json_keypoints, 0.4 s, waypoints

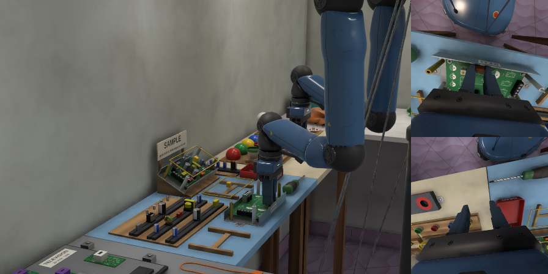R 370 -305 119, 0 0 -100, -9 100 0, 45. L 311 73 33, 0 0 -100, -9 100 0, 22. Base. Camera -392 1637 650, 49 -84 -24, -86 -50 -1
{"right": {"points": [370.4, -305.5, 239.2, 373.5, -337.6, 119.1, 367.4, -272.6, 119.3]}, "left": {"points": [310.9, 72.5, 153.4, 308.7, 93.4, 33.4, 312.7, 51.8, 33.4]}, "base": [0.0, 0.0, 0.000]}

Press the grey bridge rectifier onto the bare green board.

{"right": {"points": [370.4, -305.5, 239.0, 373.4, -337.6, 118.9, 367.3, -272.6, 119.1]}, "left": {"points": [315.6, 79.8, 192.2, 313.6, 100.5, 72.2, 317.7, 59.0, 72.2]}, "base": [0.0, 0.1, 0.000]}
